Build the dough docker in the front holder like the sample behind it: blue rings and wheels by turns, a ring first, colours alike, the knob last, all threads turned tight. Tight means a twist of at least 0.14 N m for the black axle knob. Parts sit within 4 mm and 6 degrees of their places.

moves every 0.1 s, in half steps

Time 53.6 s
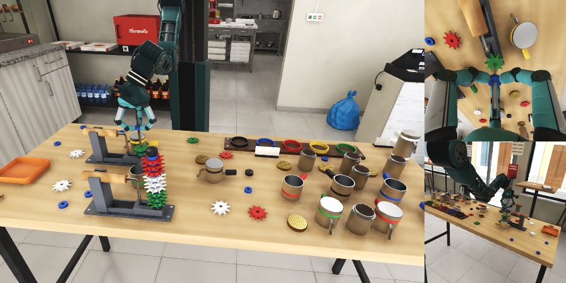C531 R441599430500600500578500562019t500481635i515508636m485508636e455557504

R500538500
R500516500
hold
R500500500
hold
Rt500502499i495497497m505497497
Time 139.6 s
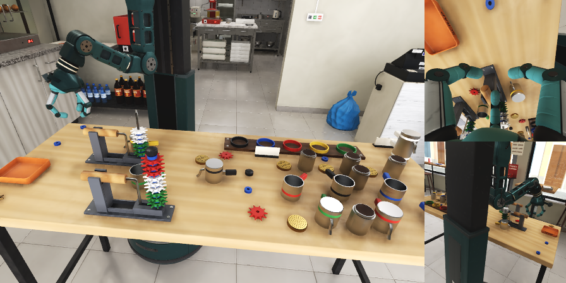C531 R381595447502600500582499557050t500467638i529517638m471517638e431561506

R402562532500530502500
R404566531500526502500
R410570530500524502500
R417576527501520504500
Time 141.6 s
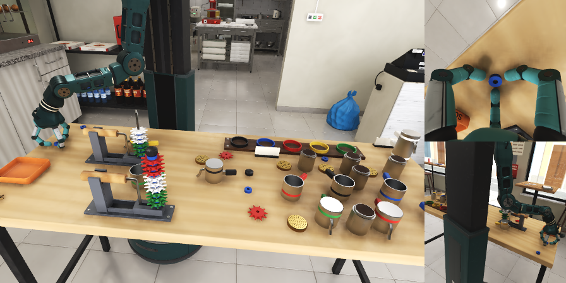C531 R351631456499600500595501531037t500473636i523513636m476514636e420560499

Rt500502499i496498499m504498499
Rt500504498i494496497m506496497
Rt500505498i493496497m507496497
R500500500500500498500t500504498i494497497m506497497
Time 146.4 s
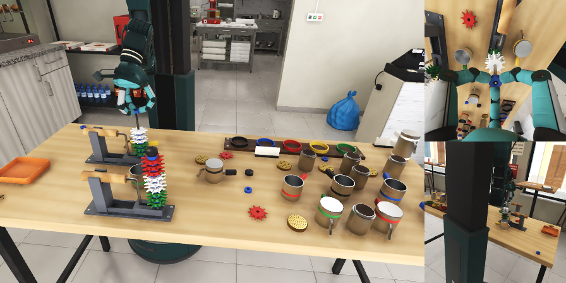C531 R441583429501600500537500593019t500482636i515509636m485509636e434560500

R500548500
R500556500
R500558500
R500548502
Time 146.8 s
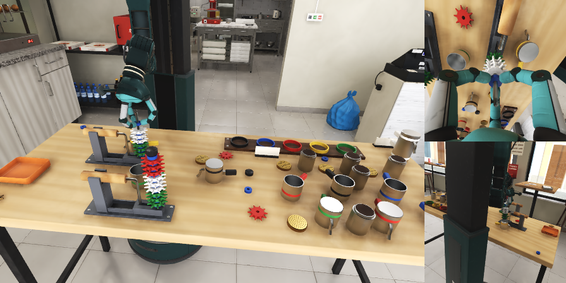C531 R441595429500600500537500593019t500482636i515509636m485509636e433561505

R500532502
R500514500
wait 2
Ri494497497m505497497
Rt500501500i498499499m502499499
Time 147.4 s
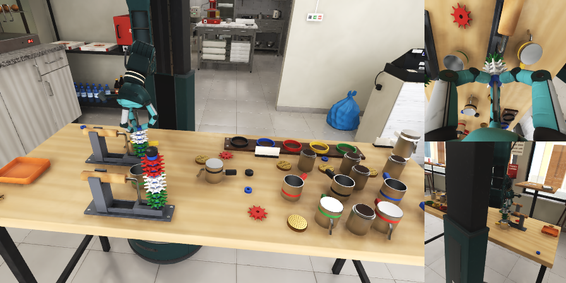C531 R441597429501600500537500593019t500482636i515509636m485509636e433561507

Rt500499500i501500500m499500500
R500494500t500498500i501501500m499501500
R500480500t500498500i502501500m498501500
R500462500t500497500i502501500m498501500
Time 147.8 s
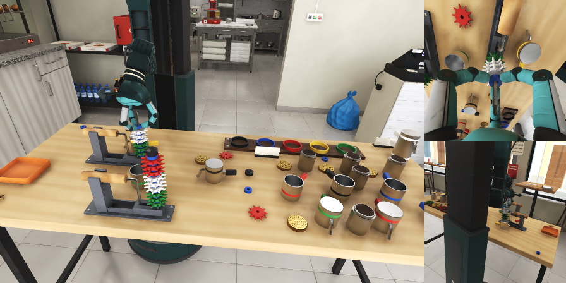C531 R441595429501600500537500593023t500480636i517510636m483510636e433561506

R500436500t500494500i505503500m495503500
R500416498t500489500i510506500m491505500
R497416496t500489502i511506502m490506502
R494428489
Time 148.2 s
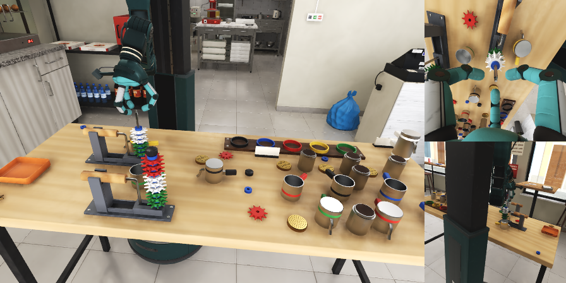C531 R441579429501600499537500593044t500469637i526515637m474515637e434560499

R483450471
R468474449m498501500
R457508431
R452538423
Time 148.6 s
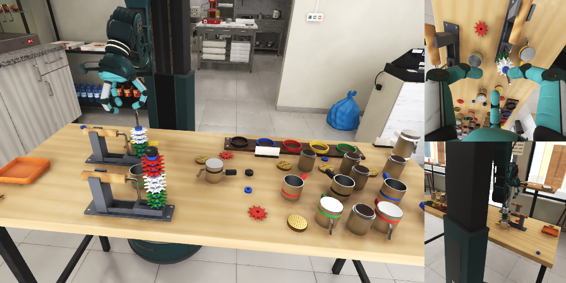C531 R434576418501600500537499593050t500467638i529517638m471517638e435558488

R453564431
R455580441
R453592452
R452596460
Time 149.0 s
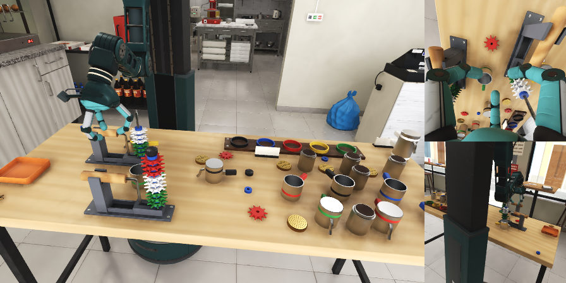C531 R424592406501600501537499593050t500467638i529517638m471517638e432558484

R456600469
R464604478
R473606487
R482600493
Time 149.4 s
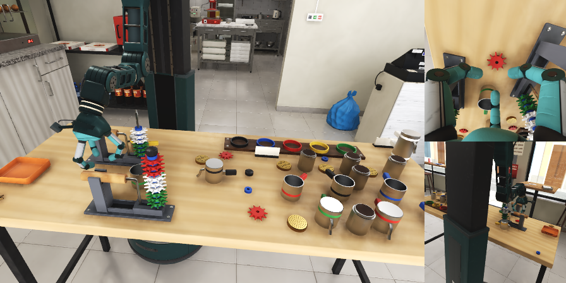C531 R417613402501600501537499593050t500467638i529517638m471517638e430557484

R493580497
R498558500
R500530502
hold
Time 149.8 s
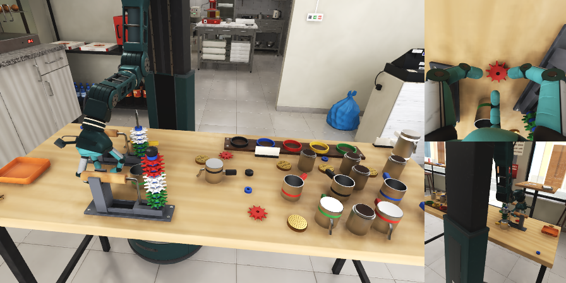C531 R417623402501600500537500593050t500467638i529517638m471517638e430557483

hold
R500500500
R500502500
R500512500500500502500
R500524498
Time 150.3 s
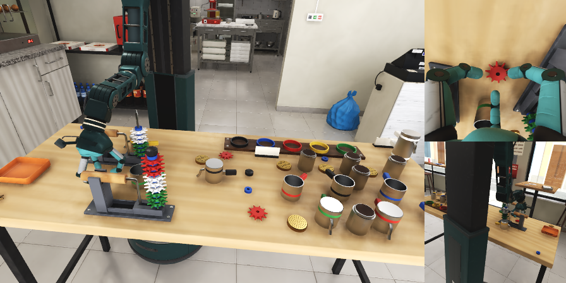C531 R417624402500600500537500593050t500467638i529517638m471517638e430557483

R502532498
R500534498
R500528500
R500518500
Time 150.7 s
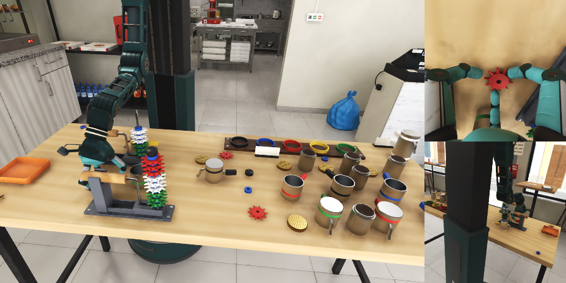C531 R417630401500600500537500593050t500467638i529517638m471517638e430557482

R500508500
hold
hold
Rt500505499i496498499m505497499
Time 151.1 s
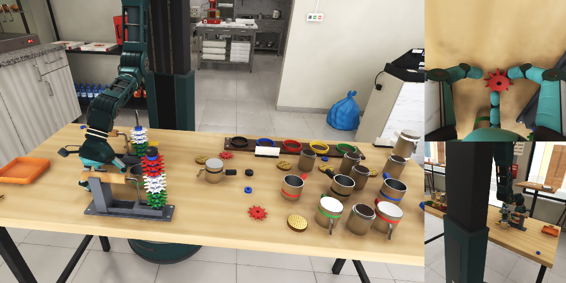C531 R417631401500600500537500593049t500467638i529517638m471517637e430557481

hold
hold
Ri496497499m505497499
Rt500506500i499499500m501500500
Rt500507500
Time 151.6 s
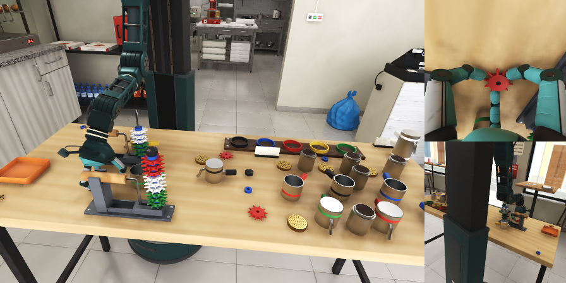C531 R417631401500600500537500593040t500473637i526515637m475514637e430557481

Rt500505500
Rt500503500
hold
Rt500502500
Rt500503500
Rt500503499
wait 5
Rt500502500
Rt500498499
Rt500500498i496498498m504498498
Rt500501497i494497497m506497497
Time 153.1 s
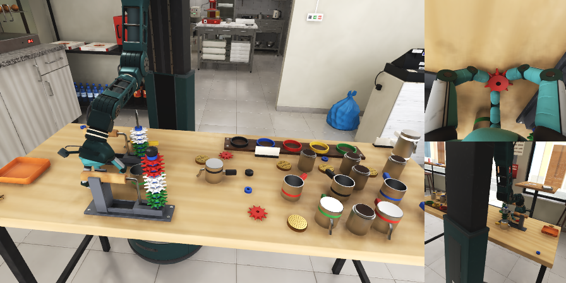C531 R417631401500600500537500593036t500479636i525515637m475515636e430557481

hold
Rt500502499
Rt500501500
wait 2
R500486500
R500466500500498500500
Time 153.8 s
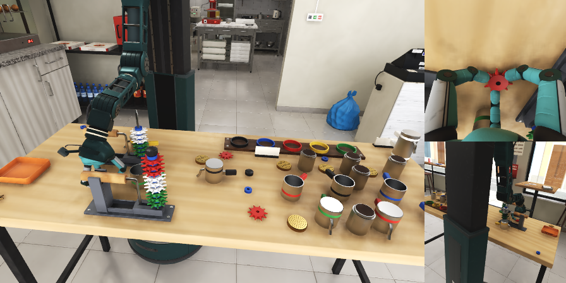C531 R417630402500600500537500593034t500480635i524514636m476514636e430557482

R502434502
R507410503
R512392508
R519386513
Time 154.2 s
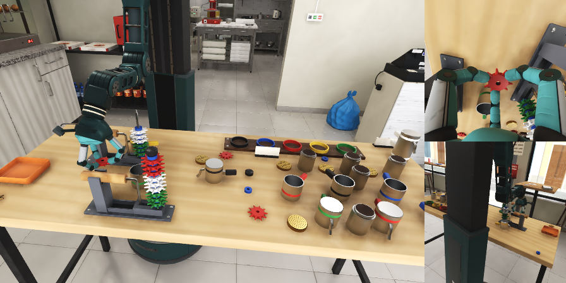C531 R418611403500600499537501593034t500480635i524514636m476514636e430558485

R526386518
R531388523502502500500
R538392530502506500500
R545396537502510500500
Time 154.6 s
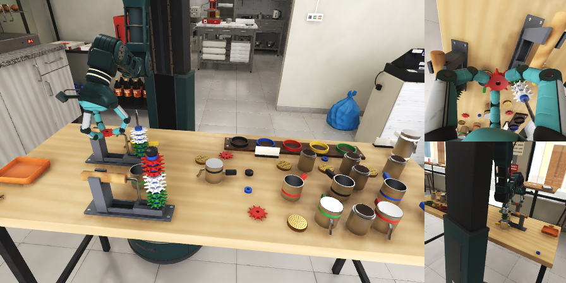C531 R425588408499600499539501592034t500480635i524514636m476514636e432558485

R553404547502514500500
R557414557502516500500
R561438566502518500500
R562460572502516500500
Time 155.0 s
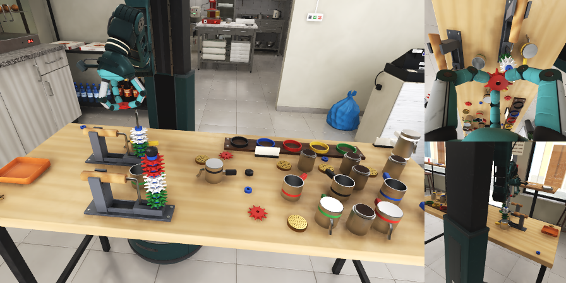C531 R437573420500600499549501587034t500480635i524514636m476514636e436558485

R552482562502510500500
R538492544502506500500
R522498522
hold
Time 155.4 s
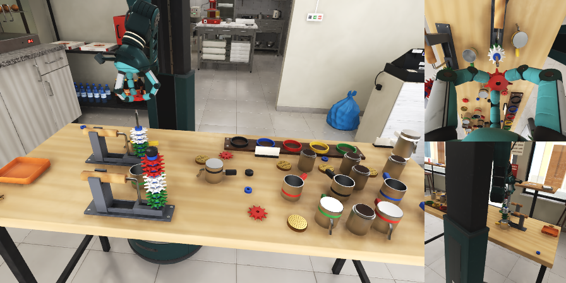C531 R444571428499600500552501585034t500480635i524514636m476514636e438559489

hold
hold
R490516500
R480530500500500498500
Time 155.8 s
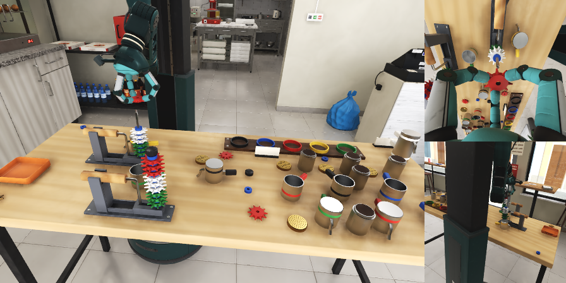C531 R442573428500600500552500585034t500480635i524514636m476514636e438559490

R482540501
R490540500
R498538498
R500532498
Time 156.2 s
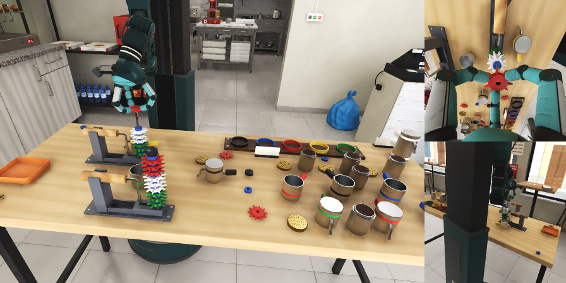C531 R440581428501600500552499585034t500480635i524514636m476514636e436560495

R500532500
R500538502
R501554504
R498570502
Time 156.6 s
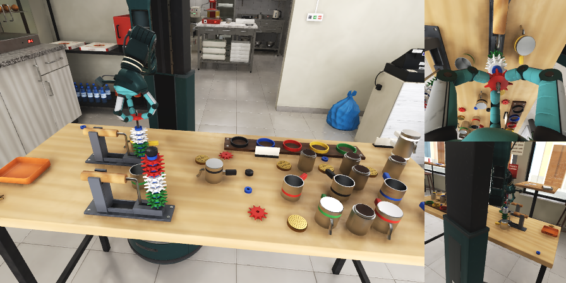C531 R440589428500600500552499585034t500480635i524514635m476514636e434560499

R499550496
R500530498
R500514502
hold
